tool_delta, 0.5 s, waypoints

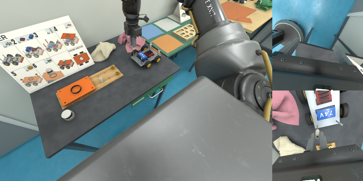R -20 410 612, 0 100 0, 60 0 -80, 13. L -558 362 21, 0 100 0, -65 0 76, 110. Base. Head -36 58. Camera 1324, 0 84 54, 100 0 0

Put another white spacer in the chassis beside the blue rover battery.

R500500514500500500487 L500499500
